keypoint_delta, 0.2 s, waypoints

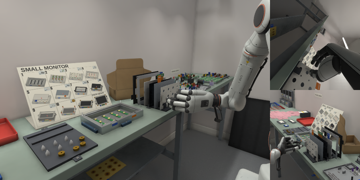R 188 266 802, -73 -1 68, -68 0 -73, 19, tips 21 46 177, 34 87 178, 9 87 178, -14 57 94, -31 56 85. Base. Camera 339, 0 25 97, 100 2 0

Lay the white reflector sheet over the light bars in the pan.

R483502516497499496503499502t500500499m500500500r500500500l501500500 B500500500
